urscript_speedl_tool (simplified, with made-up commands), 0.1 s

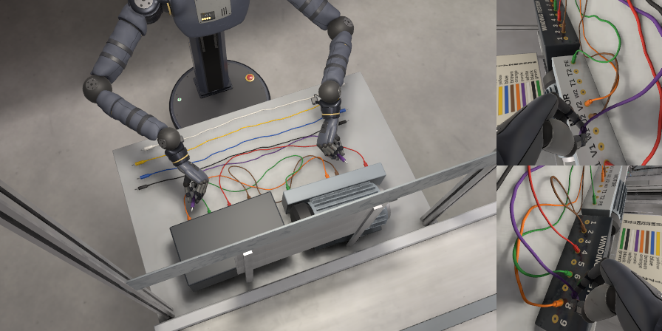R -205 1584 525, -18 63 -76, 98 8 -16, 1, tips 13 35 124, 16 57 125, 7 45 63, -10 43 57, -22 42 51. L 285 1584 682, 60 62 -50, 69 -8 72, 1, tips 12 -35 124, 16 -58 125, 7 -45 63, -11 -43 56, -22 -42 51. Base. Camera 1688, -1 93 38, 100 2 0

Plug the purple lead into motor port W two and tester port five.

right: speedl(in_tool([0.024, 0.096, -0.019, -0.44, -0.03, -0.51]), a=5)
right: rq_move(255)
right: set_thumb([0.000, 0.000, 0.000])
right: set_index([0.000, 0.000, 0.000])
right: set_middle([0.000, 0.000, 0.000])
right: set_ring([0.000, 0.000, 0.000])
right: set_little([0.000, 0.000, 0.000])
left: speedl(in_tool([0.026, -0.115, -0.022, 0.44, -0.04, 0.52]), a=5)
left: rq_move(255)
left: set_thumb([0.000, 0.000, 0.000])
left: set_index([0.000, 0.000, 0.000])
left: set_middle([0.000, 0.000, 0.000])
left: set_ring([0.000, 0.000, 0.000])
left: set_little([0.000, 0.000, 0.000])
set_base([0.000, 0.000, 0.00])
